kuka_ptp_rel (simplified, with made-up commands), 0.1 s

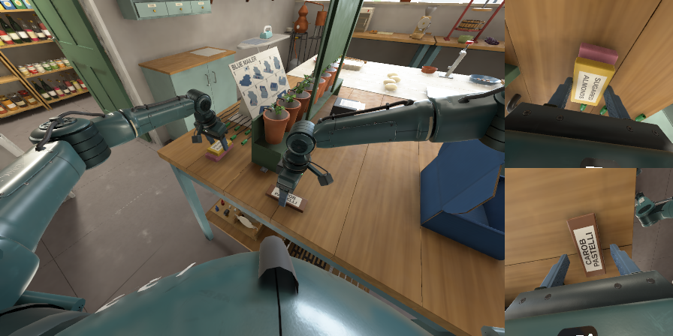R joints 101 22 -118 100 97 -65 10, 434 -70 36, 0 0 -100, -90 43 0, 76. L joints 81 30 -87 62 81 -69 8, 640 200 41, 24 -11 -96, 41 91 0, 58. Torso joints 422. Base. Head 6 46. Camera 109 8 471, 69 7 -72, 10 -99 0

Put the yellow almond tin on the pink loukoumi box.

R: PTP_REL {A1 -0.07, A2 -0.06, A3 0.00, A4 -0.16, A5 0.04, A6 -0.03, A7 -0.12}
R: GRIP(73.2)
L: PTP_REL {A1 -0.01, A2 -0.04, A3 0.00, A4 -0.08, A5 0.02, A6 0.00, A7 -0.04}
L: GRIP(72.4)
